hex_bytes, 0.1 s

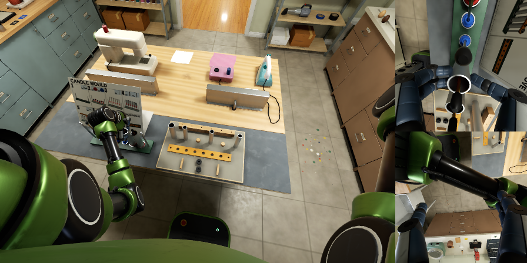R 373 182 66, 0 100 0, 18 0 98, 126, tips 0 -75 146, 12 74 147, -12 74 147. L -377 780 455, -1 100 -6, 14 6 99, 27, tips 0 22 129, 12 -22 130, -12 -22 130. Base. Head 10 59. Camera 1769, 0 86 52, 100 0 0

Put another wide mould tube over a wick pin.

8008008008008008000008008008008008008008008008007FA7FE7C7800800800BFA8008137FF8007E18018007EC801800800800800800
